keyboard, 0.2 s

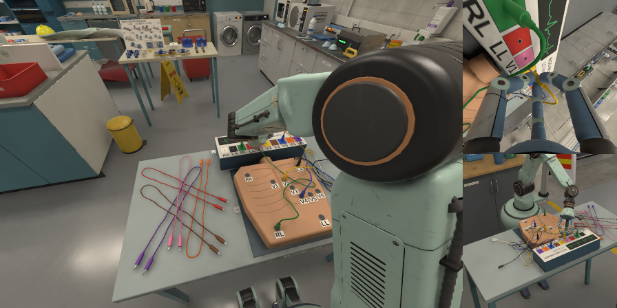R 129 455 541, 41 66 62, 34 -75 57, 10, tips 0 -18 147, 11 1 146, -10 0 145. Base. Head -13 46. Camera 587, 0 72 70, 100 0 0

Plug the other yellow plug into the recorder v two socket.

> d8 f2 w4 x10
